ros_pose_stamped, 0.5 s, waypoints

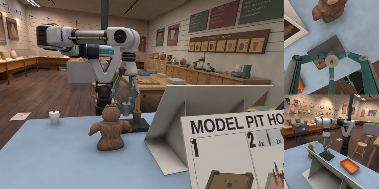R 601 47 107, 0 0 -100, -87 -49 -1, 36, tips 0 -24 199, 22 13 199, -21 12 199. Base. Camera 1269 -112 349, -91 31 -26, 31 95 6
pose: {position: {x: 0.6011, y: 0.0465, z: 0.1073}, orientation: {x: -0.864, y: 0.504, z: -0.002, w: 0.002}}
gripper: {position: 0.0362}
thumb: {thumb_x: 0.0000, thumb_y: -0.0242, thumb_z: 0.1989}
index: {index_x: 0.0219, index_y: 0.0131, index_z: 0.1989}
middle: {middle_x: -0.0208, middle_y: 0.0116, middle_z: 0.1989}
base: {forward: 0.0000, left: 0.0000, turn_left: 0.000}

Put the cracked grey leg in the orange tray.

pose: {position: {x: 0.6009, y: 0.0461, z: 0.1681}, orientation: {x: -0.864, y: 0.503, z: -0.002, w: 0.001}}
gripper: {position: 0.0210}
thumb: {thumb_x: 0.0000, thumb_y: -0.0122, thumb_z: 0.1949}
index: {index_x: 0.0072, index_y: 0.0031, index_z: 0.1941}
middle: {middle_x: -0.0058, middle_y: 0.0037, middle_z: 0.1939}
